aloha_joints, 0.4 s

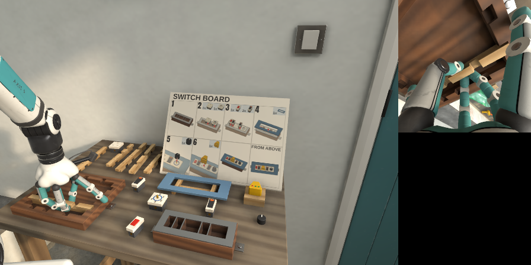R joints -4 4 136 -1 39 -155, 418 26 29, 3 -1 -100, -94 33 -3, 15, tips 0 -16 147, 103 -34 137, 10 12 147, -9 12 147, -102 -33 137. Torso joints 547. Base. Camera -176 -328 497, 91 -5 -40, -6 -100 -2
[-0.078, 0.061, 2.376, -0.018, 0.677, -2.708, 0.10, 0.000, -0.016, 0.147, 0.103, -0.034, 0.137, 0.010, 0.012, 0.147, -0.009, 0.012, 0.147, -0.102, -0.033, 0.137, 0.547, 0.000, 0.000, 0.000]

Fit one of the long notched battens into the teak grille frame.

[-0.079, 0.063, 2.378, -0.019, 0.673, -2.707, 0.11, 0.000, -0.017, 0.147, 0.102, -0.033, 0.138, 0.010, 0.013, 0.147, -0.009, 0.013, 0.147, -0.103, -0.033, 0.137, 0.547, 0.000, 0.000, 0.000]
